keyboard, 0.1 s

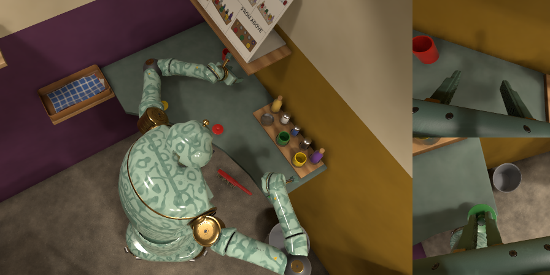R 328 1390 375, 21 97 12, 49 0 -87, 15. L 184 1363 939, 57 68 46, 62 0 -78, 70. Base. Camera 1451, 3 91 41, 100 -3 0

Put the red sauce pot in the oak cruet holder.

R> x14 L> a7 f1 w15 q1
